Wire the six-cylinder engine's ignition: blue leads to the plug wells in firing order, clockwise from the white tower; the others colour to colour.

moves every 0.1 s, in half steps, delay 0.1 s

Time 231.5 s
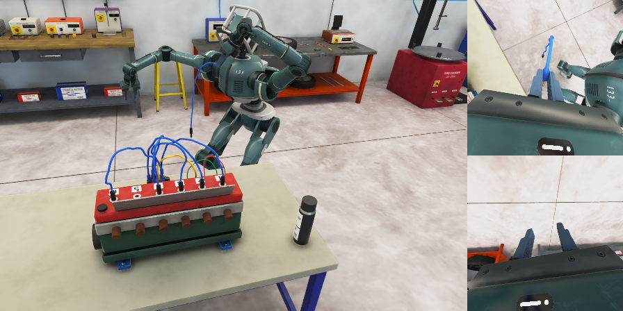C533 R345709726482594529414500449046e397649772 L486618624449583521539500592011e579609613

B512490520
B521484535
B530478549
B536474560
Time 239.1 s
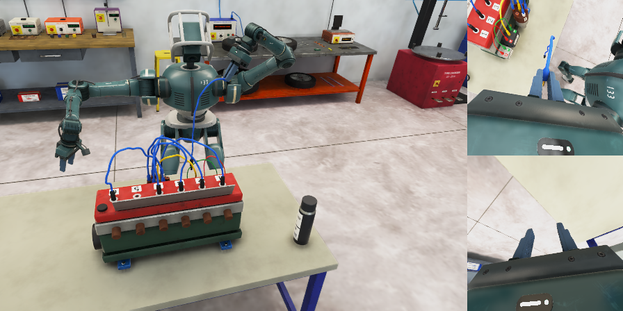C533 R328709536466594506483500401046e326649605 L497618577451583475455500589011e565609641

B504497507
B504497506
B504497506
B504497506
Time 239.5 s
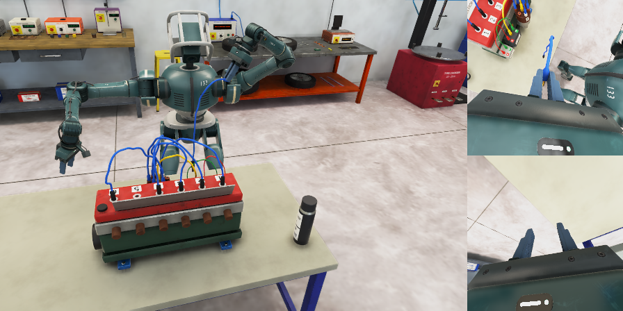C533 R329709532466594505485500401046e326649601 L497618577451583474453500588011e565609641

B503497505
B503498505
B503498505
B502498504
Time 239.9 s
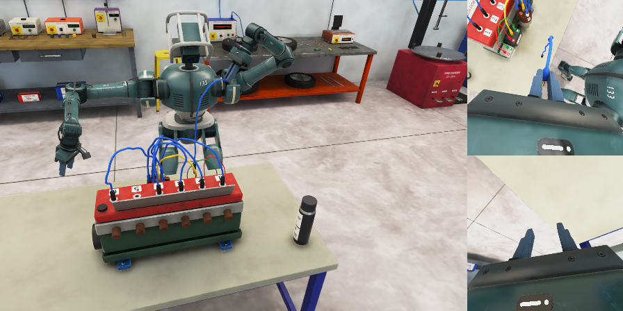C533 R330709529466594504487500401046e327649597 L498618576452583473452500588011e564609642

B502498503
B502499503
B502499503
B501499503
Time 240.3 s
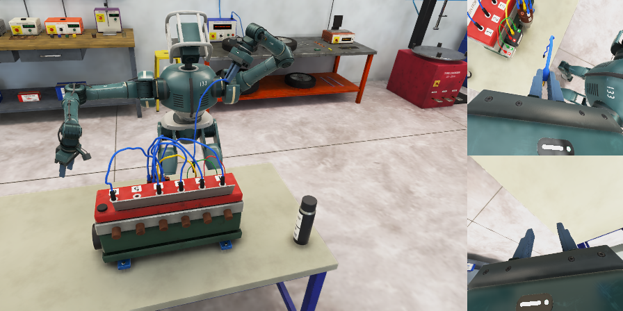C533 R331709527466594504488500401046e327649595 L498618575452583473451500587011e564609642

hold
hold
B501499501
B502498503
